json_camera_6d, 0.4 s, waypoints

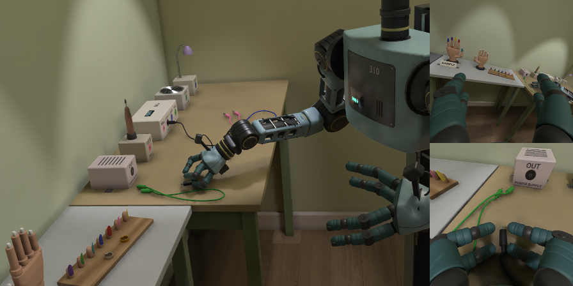R -86 112 1638, -78 61 14, -12 -36 92, 16, tips 19 -16 109, 19 16 109, -19 16 109, -19 -16 109. L 215 98 911, -87 -2 49, 38 -66 65, 112, tips 19 66 131, 19 -66 131, -19 -66 131, -19 66 131. Base. Camera 1528, -11 -92 -38
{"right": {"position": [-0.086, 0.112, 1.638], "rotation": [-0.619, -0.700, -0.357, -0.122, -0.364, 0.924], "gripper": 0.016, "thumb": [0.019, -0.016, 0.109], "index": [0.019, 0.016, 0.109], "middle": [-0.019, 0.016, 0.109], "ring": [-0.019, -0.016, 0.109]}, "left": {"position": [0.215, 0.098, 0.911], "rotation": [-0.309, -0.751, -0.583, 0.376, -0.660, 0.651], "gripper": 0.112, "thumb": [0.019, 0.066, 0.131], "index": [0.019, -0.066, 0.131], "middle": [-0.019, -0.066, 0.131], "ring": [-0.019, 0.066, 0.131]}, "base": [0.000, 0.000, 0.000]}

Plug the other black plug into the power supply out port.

{"right": {"position": [-0.088, 0.111, 1.640], "rotation": [-0.619, -0.700, -0.356, -0.119, -0.364, 0.924], "gripper": 0.000, "thumb": [0.019, -0.007, 0.109], "index": [0.019, 0.007, 0.109], "middle": [-0.019, 0.007, 0.109], "ring": [-0.019, -0.007, 0.109]}, "left": {"position": [0.215, 0.098, 0.912], "rotation": [-0.309, -0.751, -0.583, 0.376, -0.660, 0.651], "gripper": 0.112, "thumb": [0.019, 0.066, 0.131], "index": [0.019, -0.066, 0.131], "middle": [-0.019, -0.066, 0.131], "ring": [-0.019, 0.066, 0.131]}, "base": [0.000, 0.001, 0.000]}
